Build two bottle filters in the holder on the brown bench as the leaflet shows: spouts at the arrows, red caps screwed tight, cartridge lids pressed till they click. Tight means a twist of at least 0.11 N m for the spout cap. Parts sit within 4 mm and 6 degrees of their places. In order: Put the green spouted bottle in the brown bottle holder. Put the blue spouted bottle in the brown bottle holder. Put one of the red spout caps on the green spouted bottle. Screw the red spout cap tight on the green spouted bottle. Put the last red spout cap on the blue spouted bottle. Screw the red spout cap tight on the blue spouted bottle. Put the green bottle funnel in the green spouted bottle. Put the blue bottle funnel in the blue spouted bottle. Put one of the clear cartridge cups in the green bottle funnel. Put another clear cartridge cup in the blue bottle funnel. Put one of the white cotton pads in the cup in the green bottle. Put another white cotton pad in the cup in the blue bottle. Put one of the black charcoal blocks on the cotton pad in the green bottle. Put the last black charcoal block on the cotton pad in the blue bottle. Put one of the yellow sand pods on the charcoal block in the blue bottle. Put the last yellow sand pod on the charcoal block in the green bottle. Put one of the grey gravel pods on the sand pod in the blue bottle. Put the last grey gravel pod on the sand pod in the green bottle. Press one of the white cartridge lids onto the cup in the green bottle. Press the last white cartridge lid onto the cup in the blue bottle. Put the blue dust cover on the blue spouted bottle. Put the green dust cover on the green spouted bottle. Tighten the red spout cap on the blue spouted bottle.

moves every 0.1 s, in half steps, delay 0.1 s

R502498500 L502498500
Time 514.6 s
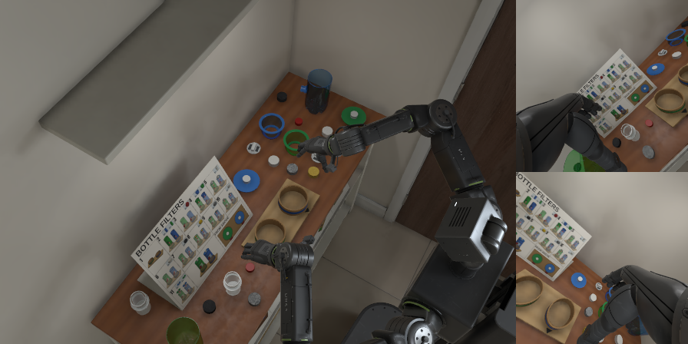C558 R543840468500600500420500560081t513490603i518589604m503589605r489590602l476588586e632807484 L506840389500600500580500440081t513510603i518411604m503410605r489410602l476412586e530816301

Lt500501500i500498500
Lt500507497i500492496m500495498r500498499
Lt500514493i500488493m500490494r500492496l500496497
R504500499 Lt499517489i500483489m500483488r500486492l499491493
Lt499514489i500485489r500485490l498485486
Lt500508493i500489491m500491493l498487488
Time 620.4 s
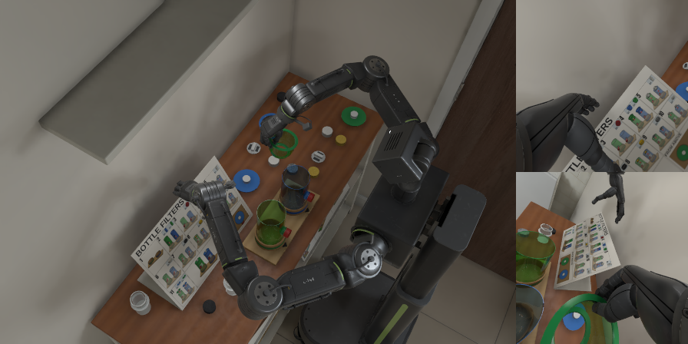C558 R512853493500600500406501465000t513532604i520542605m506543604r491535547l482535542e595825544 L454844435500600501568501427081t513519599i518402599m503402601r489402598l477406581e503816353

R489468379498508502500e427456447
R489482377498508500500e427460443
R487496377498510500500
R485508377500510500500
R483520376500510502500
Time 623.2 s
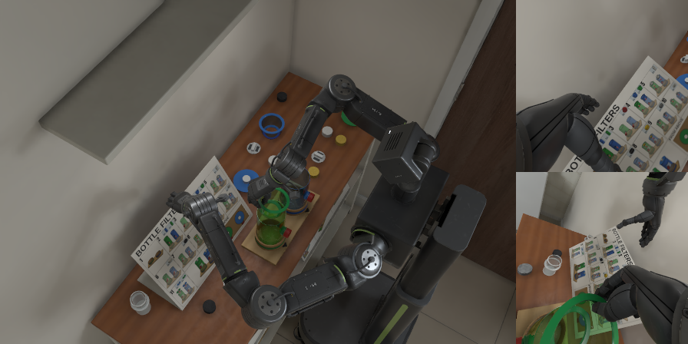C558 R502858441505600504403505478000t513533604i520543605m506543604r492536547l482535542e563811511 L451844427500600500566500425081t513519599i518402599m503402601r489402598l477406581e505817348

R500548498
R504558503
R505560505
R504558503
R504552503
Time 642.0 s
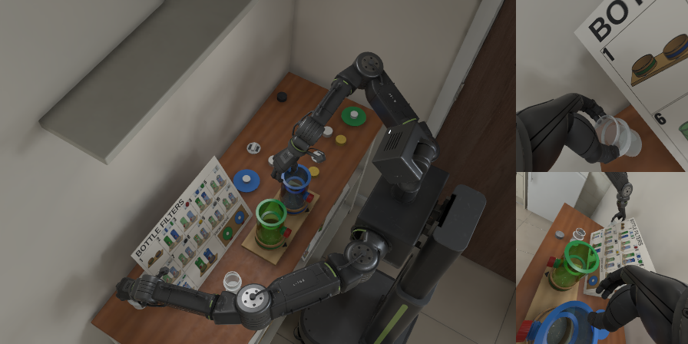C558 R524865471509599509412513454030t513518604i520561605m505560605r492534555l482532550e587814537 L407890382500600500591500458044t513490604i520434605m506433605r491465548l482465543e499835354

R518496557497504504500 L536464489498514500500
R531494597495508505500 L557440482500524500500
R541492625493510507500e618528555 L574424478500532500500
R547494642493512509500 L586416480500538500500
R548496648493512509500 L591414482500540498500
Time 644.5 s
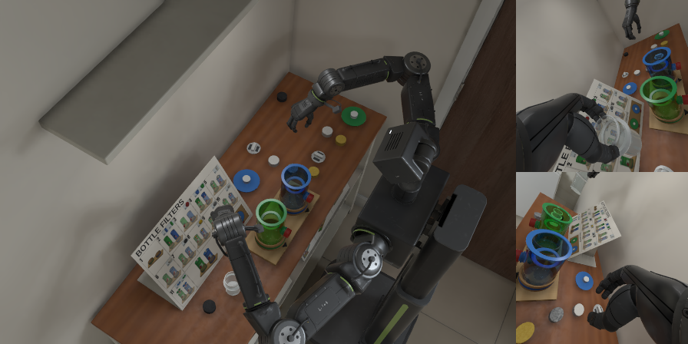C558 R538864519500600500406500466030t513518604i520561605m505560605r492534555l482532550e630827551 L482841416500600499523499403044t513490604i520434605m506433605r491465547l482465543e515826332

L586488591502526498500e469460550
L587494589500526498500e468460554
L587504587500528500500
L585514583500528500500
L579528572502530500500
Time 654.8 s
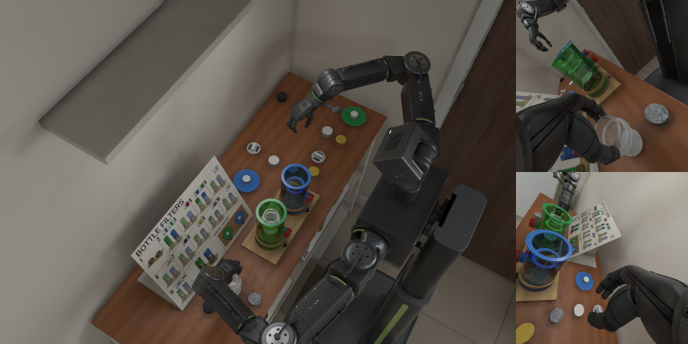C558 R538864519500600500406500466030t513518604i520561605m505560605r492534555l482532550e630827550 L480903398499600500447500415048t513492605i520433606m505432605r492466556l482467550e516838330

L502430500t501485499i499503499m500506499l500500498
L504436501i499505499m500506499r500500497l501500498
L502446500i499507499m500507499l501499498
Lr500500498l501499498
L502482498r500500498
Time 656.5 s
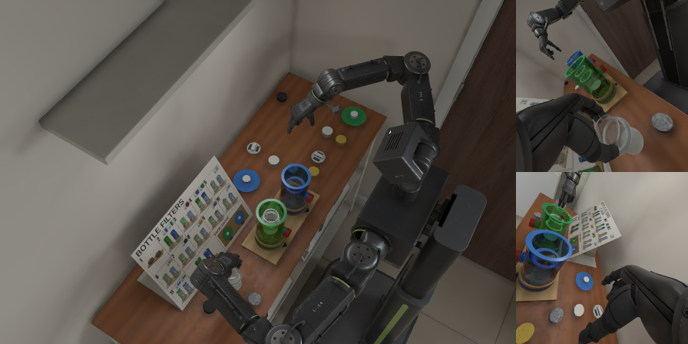C558 R538864519500600500406500466053t512495605i516584605m505537575r492534555l482532550e630827550 L480890398499600500447500415044t513489604i520432605m505433605r492466548l482465543e517837328

Rm500501496
hold
hold
hold
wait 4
R511518526500492500500t500508501i500496500 L511478508
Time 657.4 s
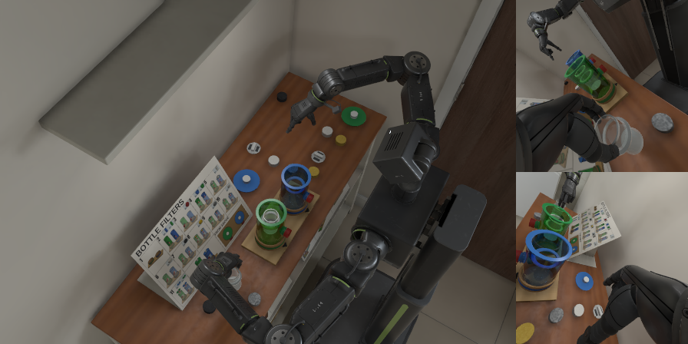C558 R538864519500600500406500466059t512490603i513586605m505537563r492534555l482532550e630827550 L480890398499600500447500415044t513489604i520432605m505433605r491465547l482465542e517837328

R519542551500484500500t500509501i500491500 L520454517
R531574579500474500500t500508501i500490500 L532426531
R543596595502466502500t500506500 L541408542500498500500
R555612599502458502500t500506500 L548398549
R564618594502454502500t500505500i500497500 L551396552
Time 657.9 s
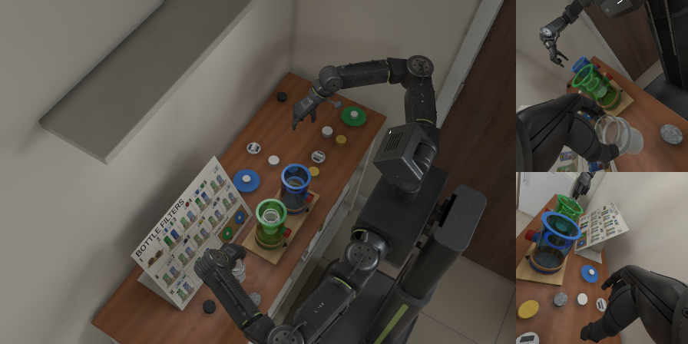C558 R542875531500600500411500454043t513500604i513575605m505537563r492534555l482532550e634831550 L484880403499600500447500415044t513489604i520432605m505433605r491465547l482465542e518835328

R576620589502450500500t500510500i500491500m500500498r500500498l500501499 L555398554e485476518
R587616585502448500500t500501500i500501500m500499500r500500501l500500501 L557400556e481472522
R599610587502446500500i500503500r500500501l500500501 L560404561500498498500e476468527
R607600586502448500500m500500501r500500501 L564408565
R602584579502456500500 L567416570
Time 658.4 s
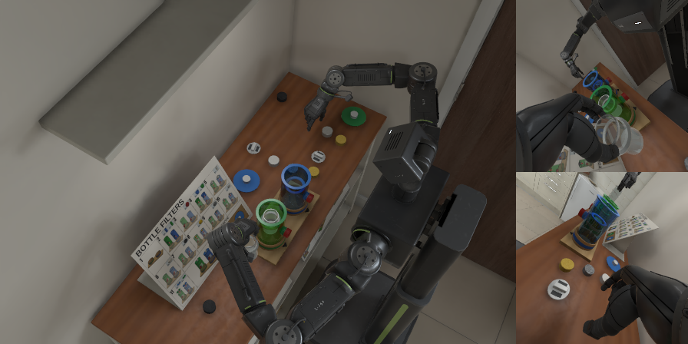C558 R555895546500600500429500430036t513506604i513573605m505536562r492534556l482533550e641838550 L493862413499600500448500415044t513489604i520432605m505433605r491465547l482465542e515831331

R586564565500464500500 L568422574
R559540543 L570428580
L569436584
R513506508502494500500 L570444589e461452573
L572452593e465446578
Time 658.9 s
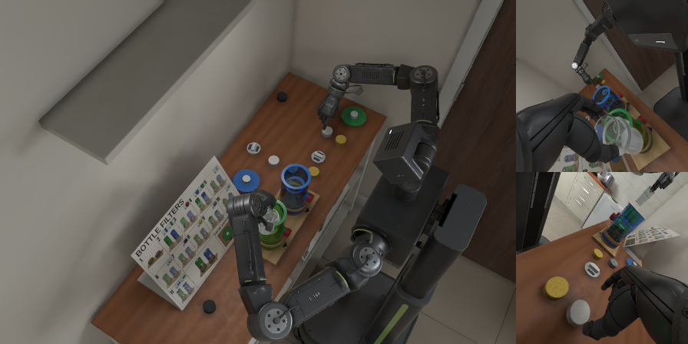C558 R570908559500600499446499416039t513504604i513574605m505537562r492534556l482533550e643842549 L507846429500600499449499414044t513489604i520432605m505433605r491465547l482465542e508824340

L571460599
L568468602
L564480606
L559492609
L555508611e479468610
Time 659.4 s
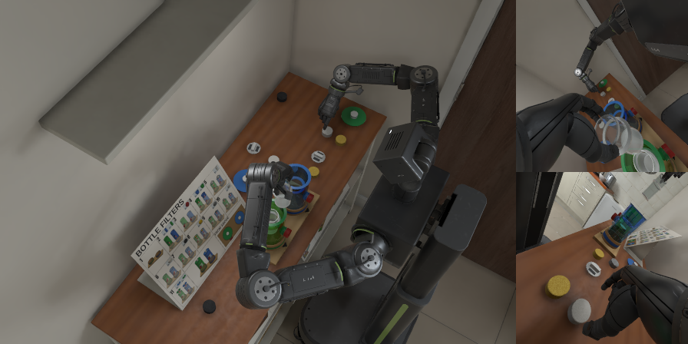C558 R570908559499600500447500415039t513504604i513574605m505537562r492534556l482533550e643842549 L519839447500600499448499414044t513489604i520432605m505433605r491465547l482465542e501814357

L553522612502502498500e484472613
L547536610
L544544605
L536548592502502500500
L528544575
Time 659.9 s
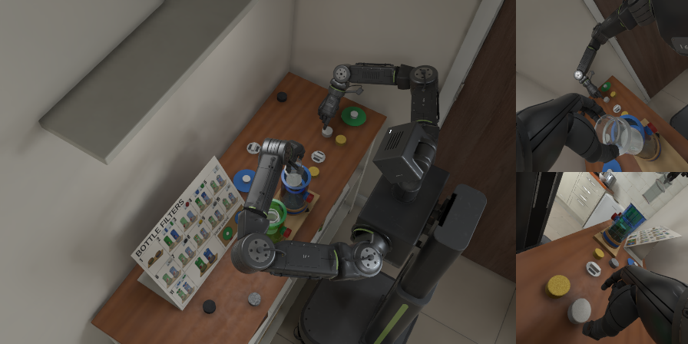C558 R570908559499600500447500415039t513504604i513574605m505537562r492534556l482533550e643842549 L529844471500600499448499415044t513489604i520432605m505433605r491465547l482465542e498809379

L518532547
hold
hold
hold
L500500498
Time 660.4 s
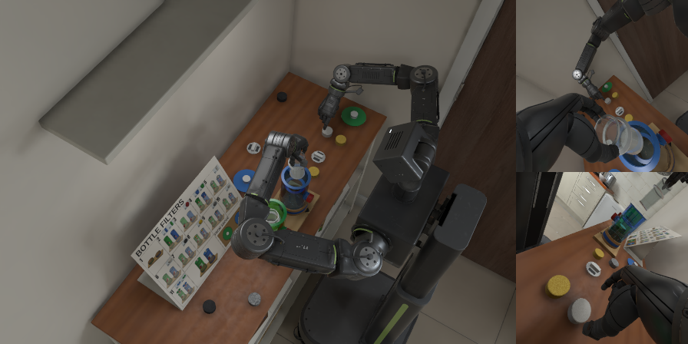C558 R570908559499600500447500415039t513504604i513574605m505537562r492534556l482533550e643841549 L532849479500600499447500415044t513489604i520432605m505433605r491465547l482465542e497810389

hold
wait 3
L499498494
hold
hold
hold
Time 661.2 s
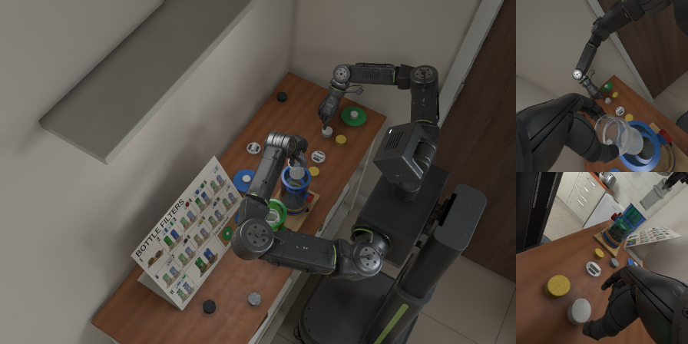C558 R570908559499600500447500415039t513504604i513574605m505537562r492534556l482533550e643841549 L532849479500600500447500415044t513489604i520432605m505433605r491465547l482465542e497810389

L501500496
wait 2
R503510494e489496505 L502510498
R503524494500500498500t500503500i500497500e492500501 L502524498
R501538494t500505500i500496500l500500499e483504504 L502542498
R501550496t500502500i500498500l501500500 L501556496e494518501
R501554496 L501568496e494522503
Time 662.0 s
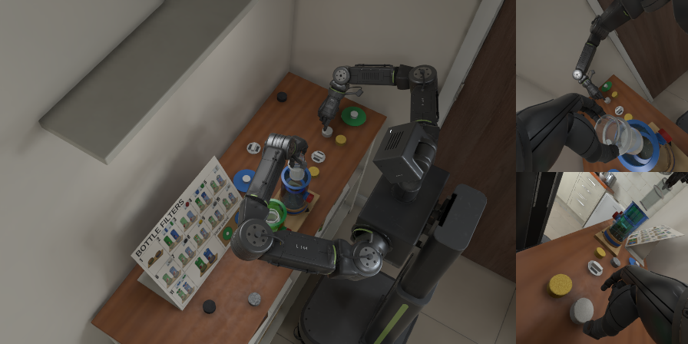C558 R571911558500600500447500415035t513506604i513572605m505537562r492534556l482533550e642841549 L532852479500600500447500415044t513489604i520432605m505433605r491465547l482465542e497811389

R501554496 L501574496
R501544496 L503576496
R500532498 L503574496
R502518498 L501568496
L500558498
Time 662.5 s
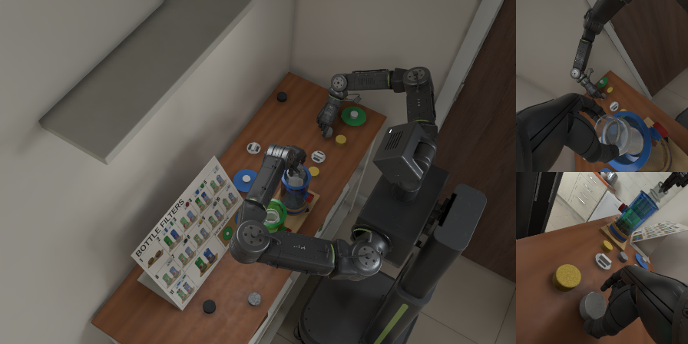C558 R570921558500600500447500415035t512507604i513571605m505537562r492534556l483533550e639844549 L532866479500600500447500415044t513489604i520432605m505433605r491465547l482465542e495816390

L500544498
L503530496
L503518496
L503508496502500500500t501488499i500506500m499507498r500499500
hold
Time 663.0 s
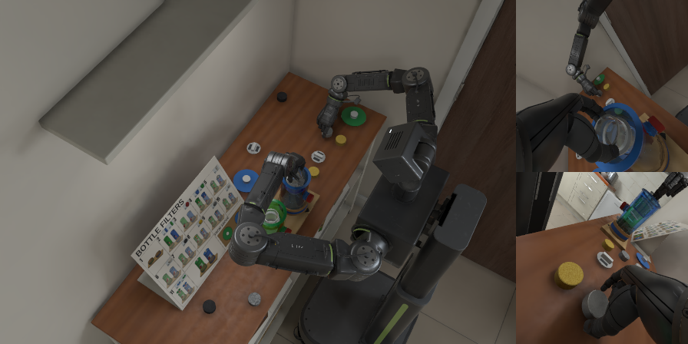C558 R571922558500600500447500415035t512507604i513571605m505537562r492534556l483533550e639844549 L532875479500600500447500415044t513489604i520432605m505433605r491465547l482465542e494821390

Rt500502500i500497500 Lt501491499i500505500m500505499
Rt500505500i500495500 Lt500497500i500501500m501501500
Lt499500500i500499500m501499501r500501500
Rt500505500i500495500 Lt500501500i500498500m500498500
Rt500504500i500495500 Lt500501500i499498500m500498500
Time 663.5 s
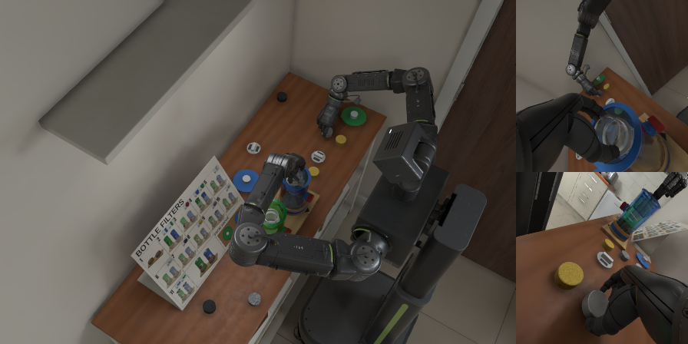C558 R571922558500600500447500415029t513511604i513567605m505537562r492534556l483533550e639844549 L532875479500600500447500415046t513491605i520432606m505433605r491464547l482465542e494821390

Rt500504500i500495500 Lt500502500i499497500m500497500
Rt500499500i500499500 Lt500504500i500496500m500496500
Rt500504499i500495499m500500499l500500499 Lt500503500i500497500r500501503l500501503
Rt501509499i501491499m500500497r500500498l500500498
Rt501513498i501488498 Lr500500503
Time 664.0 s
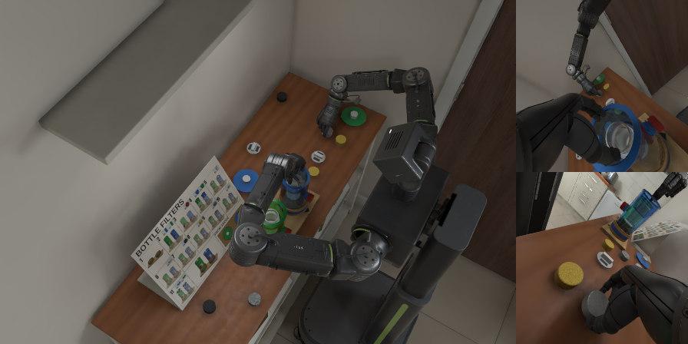C558 R571922558500600500447500415026t512512604i513564606m505537562r492534556l483533550e639844549 L532875479500600500447500415053t513494605i520428606m505429605r491465547l482465542e494821390

R501496496i501489498m500500497r500500497l501500498 L500496498r500500501
R501480496t501513498i501488497m500500497l501500498 L500484498r500500501e502488500
R500460498i501488498r500500498 L500470498l501500501
R500440498m500500497r500500498l500500498 L501458496
R500430498r500500498l500500498 L503450496r500500502l500500501
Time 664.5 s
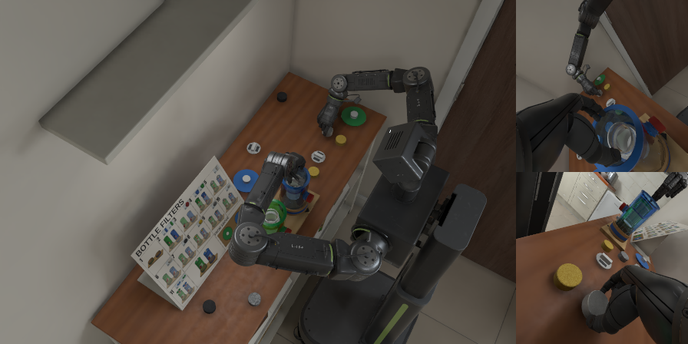C558 R571920558500600500447500415024t513514604i513563605m505537557r492534552l483533547e640844549 L532874479500600500447500415055t513495605i520427606m505428605r491466551l482466546e495820390

R501434496 L501454496l500500501
R500448498m501500498r500500498l500500498 L501462496l500500501
R500466498 L500476498r500500502l500500501
Ll500500501
Rt500513498m500501498r500501498l500501499 Lr500500502l500500501
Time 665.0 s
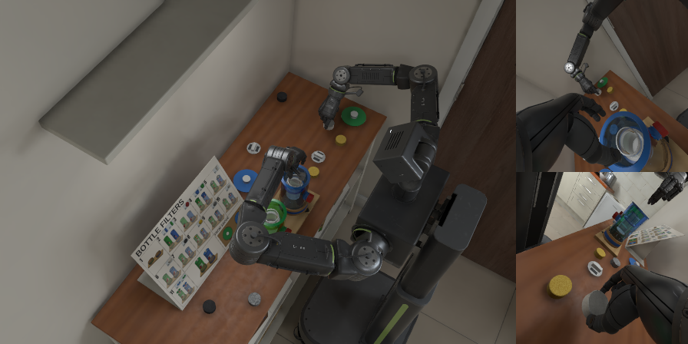C558 R571909558500600500447500415024t513514604i513563605m506537554r492533549l482533544e643841549 L532866479500600500447500415055t513495605i520427606m505428605r492466553l482466547e495816389

Ll500500501
L501498496r500500501l500500501
Lr500500501
R497496494 L497496494
R481478475 L472488486500492500500
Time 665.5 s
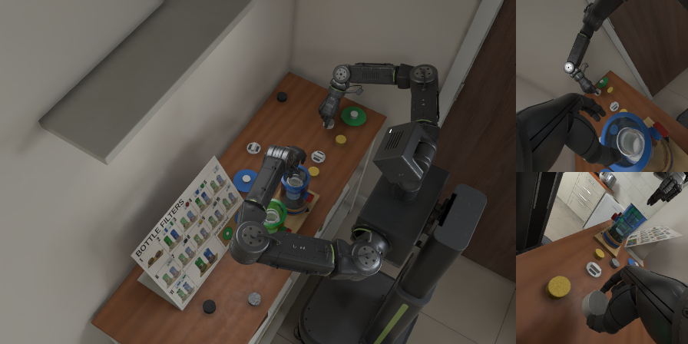C558 R570908558500600500447500415024t512514604i513563605m506538552r492534548l482534543e643841549 L532865479500600500447500415055t513495605i520427606m505428605r492466555l481466549e495816389

R462456452 L441478478500482500500l501501501
R438430425500498500500 L402466464500468500500e503492436
R421412402 L373456452500460500500e507488424
R411400389500496500500 L354448445500454500500
R410398380500496502500 L347446442500452502500
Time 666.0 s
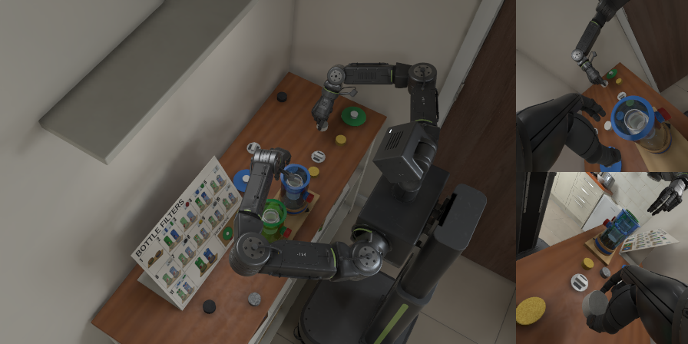C558 R561898547500600500448501415024t512514604i513563605m506538552r492534548l482534543e641839549 L517860474500600500461500408055t513495605i520427606m505428605r492466556l482467550e496816381

R412398377500496502500e432470509 L345446442500452502500e507500452
R415400373498496502500e422464507 L345446442500452502500e511492449
R417400369498496502500 L345446442500452502500
R422404364498494500500 L348446442500452502500
R427408357 L364452449500456502500
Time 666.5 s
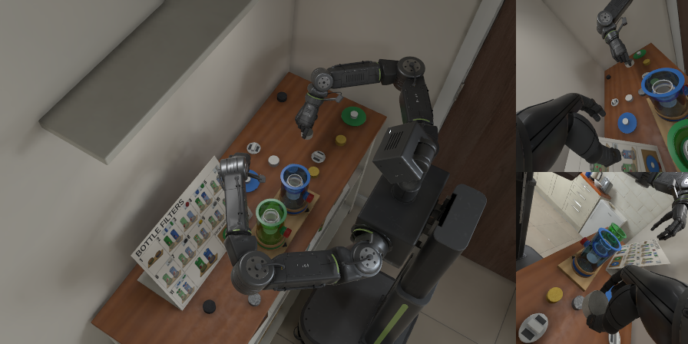C558 R544879524500600500450500413024t512514604i513563605m506538552r492534548l482534543e629833551 L487850463500600500492500400055t513495605i520427606m505428605r492466556l482467550e498815368

R434414351500494500500e397454488 L389460458500464502500
R441422346498494502500e392450479 L425474471500476502500
R445430341498494502500e393450473 L462484485
R448446335498494502500e384452462
R447462331e378454451 L498496498
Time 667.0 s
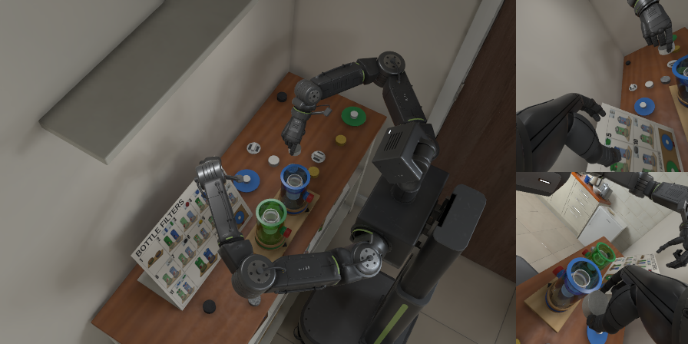C558 R531863495501600500453501411024t512514604i513563605m506538552r492534548l482534543e609825549 L470844456500600500511500401055t513495605i520427606m505428605r492466556l482467550e499814366

R443482328498494502500e371464440
R439498328e369470427 L502498500500500500500
R435514329498494502500e367482415
R434526337e372490405
R439532356e388498406
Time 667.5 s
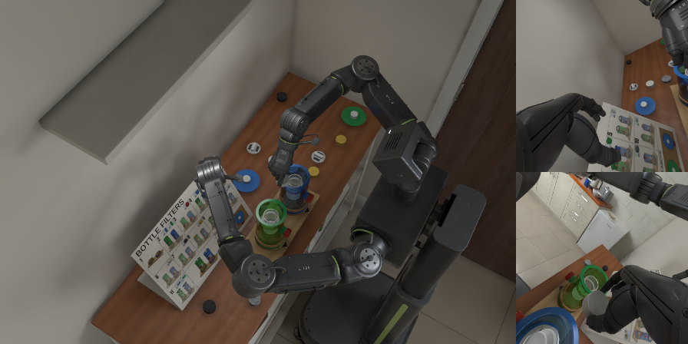C558 R520861463501600500457501410024t512514604i513563605m506538552r492534548l482534543e584817537 L469844456500600500511500401055t513495605i520427606m505428605r492466556l482467550e499813366

R448532384499498504500
R466522423
R481514459 L504498501
hold
R500502498498500502500
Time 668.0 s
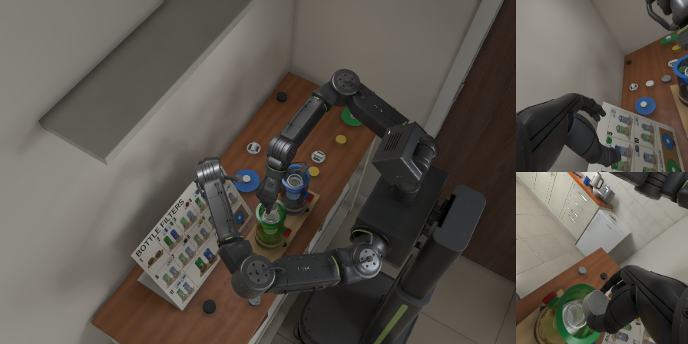C558 R512866444500600501458501409024t512514604i513563605m506538552r492534548l482534543e568816522 L469844456500600500511500401055t513495605i520427606m505428605r492466556l482467550e499813366

hold
hold
hold
hold
R502498502 L506498503
R503498505
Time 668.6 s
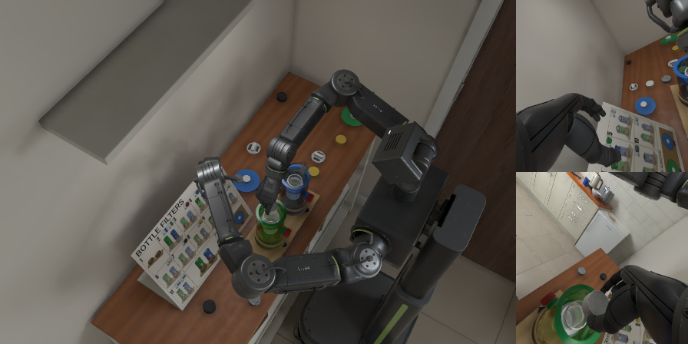C558 R511866444500600500458500409024t512514604i513563605m506538552r492534548l482534543e568817522 L469844456500600500511500401055t513495605i520427606m505428605r492466556l482467550e499814366

hold
hold
hold
hold
R506510501 L504498501
R508524501
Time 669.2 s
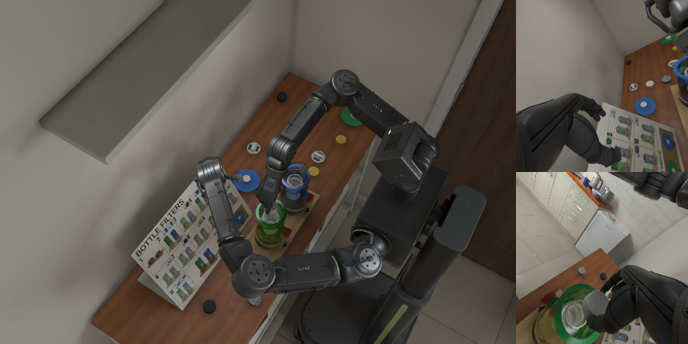C558 R511866444500600500458500409024t512514604i513563605m506538552r492534548l482534543e568817522 L469844456500600500511500401055t513495605i520427606m505428605r492466556l482467550e499813366

R508540501
R506550501
R504554501
R504554501e492526499
R504546501e492520497
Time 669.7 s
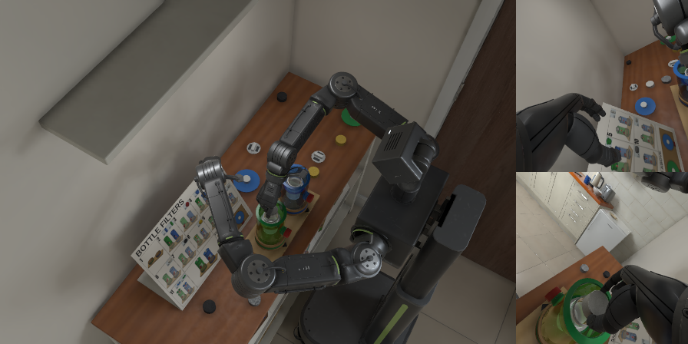C558 R512874444500600500458500409024t512514604i513563605m506538552r492534548l482534543e568821523 L469844457500600500511500401055t513495605i520427606m505428605r492466556l482467550e499813366

R504534501
hold
Rt501509499i501490498r500501500l500501500
Rt500503500i500497500
Rt500499500i500501500r500499500l500499500
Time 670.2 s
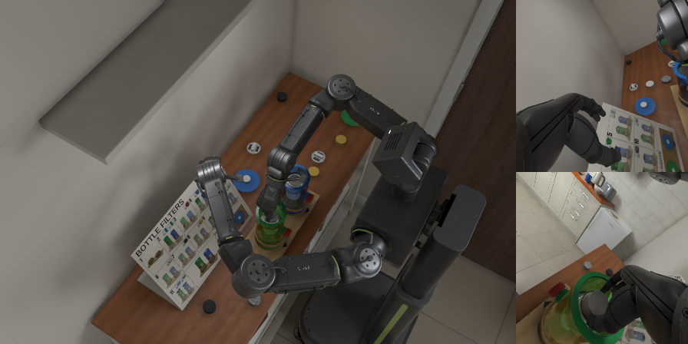C558 R512880444500600500458500409024t512514604i513563605m506538552r492535548l482534543e567823523 L469844457500600500511500401055t513495605i520427606m505428605r492466556l482467550e499813366

Rt500499500i500502500r500499500l500499500
Rt500498500i500502500
Rt500498500i500502500
Rt500498500
hold
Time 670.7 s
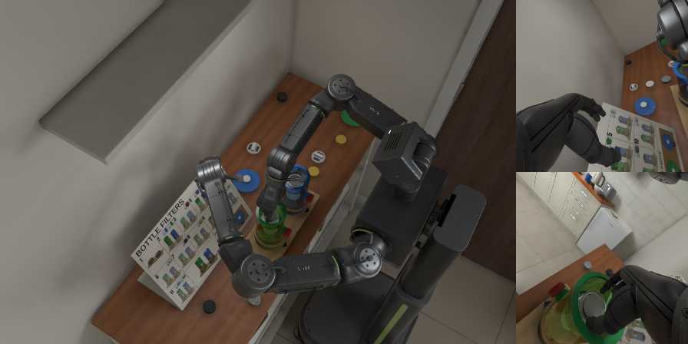C558 R512880444500600500458500409028t512511604i512566605m506538552r492534548l482533543e567823523 L469844457500600500511500401055t513495605i520427606m505428605r492466556l482467550e499813366

R502496500t500503500i500498500m500499510r500500508l501499507
R502480500t501506500i501495500r500500507
R502460500t500503500i500498500r500500506
R504438501t500503500i500497500
R504428501t500499500i500501500
